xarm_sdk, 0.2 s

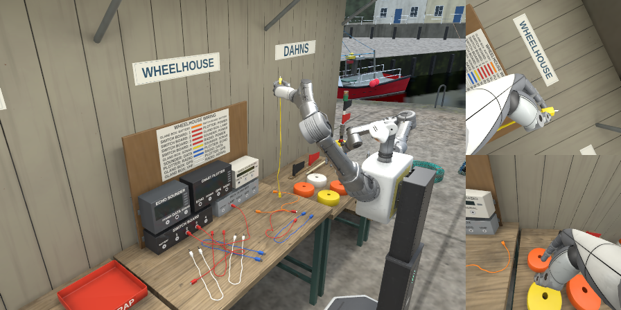R 497 -346 251, 18 39 -90, 91 -42 0, 16, tips 15 28 134, 17 74 135, 6 47 79, -11 43 71. L 619 83 850, 60 -77 21, -79 -61 0, 0, tips 17 -39 133, 17 -63 135, 7 -48 67, -11 -46 60. Base. Camera -389 1577 1168, 63 -68 -38, -74 -67 -3
right.set_servo_cartesian([496.9, -346.3, 250.7, -179.9, -25.2, 65.3])
right.set_gripper_position(133)
right.move_thumb(14.8, 27.8, 134.4)
right.move_index(16.5, 74.0, 135.0)
right.move_middle(6.3, 46.5, 79.5)
right.move_ring(-10.8, 43.5, 71.3)
left.set_servo_cartesian([618.8, 83.4, 849.5, 0.3, -78.1, 127.3])
left.set_gripper_position(4)
left.move_thumb(16.8, -39.2, 133.3)
left.move_index(17.2, -63.3, 134.8)
left.move_middle(7.2, -48.5, 67.4)
left.move_ring(-10.9, -46.4, 60.2)
base.move(0.0, 0.0, 0.0)

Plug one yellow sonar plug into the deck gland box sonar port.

right.set_servo_cartesian([497.0, -346.4, 250.6, -179.9, -25.2, 65.3])
right.set_gripper_position(134)
right.move_thumb(14.9, 27.8, 134.5)
right.move_index(16.3, 73.5, 135.0)
right.move_middle(6.7, 46.7, 79.1)
right.move_ring(-10.8, 43.6, 70.9)
left.set_servo_cartesian([618.8, 83.4, 849.6, 0.4, -78.1, 127.2])
left.set_gripper_position(2)
left.move_thumb(17.8, -75.2, 115.3)
left.move_index(25.3, -25.4, 112.8)
left.move_middle(7.2, -48.5, 67.3)
left.move_ring(-10.8, -45.8, 60.3)
base.move(0.1, 0.0, 0.0)
